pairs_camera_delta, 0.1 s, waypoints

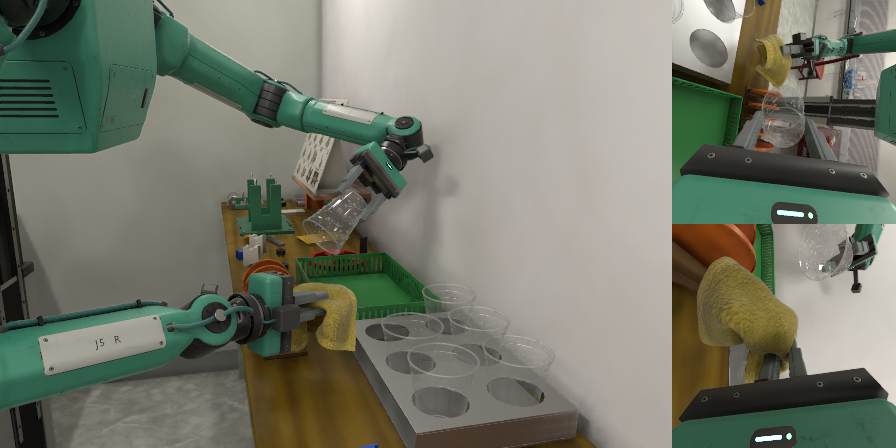R -27 123 838, 70 -4 71, 4 -99 -10, 12. L 32 -39 1024, -55 67 -49, -61 -73 -31, 58. Base. Camera 452, 0 -97 -23

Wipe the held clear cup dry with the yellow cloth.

R: position x=+6 y=+28 z=+11 rotation rx=-0.2 ry=-1.6 rz=-1.0 grip=-5 | L: position x=+7 y=+10 z=-14 rotation rx=+5.5 ry=+4.5 rz=-5.9 grip=-2 | base forward=+0 left=+0 turn_left=+0.0
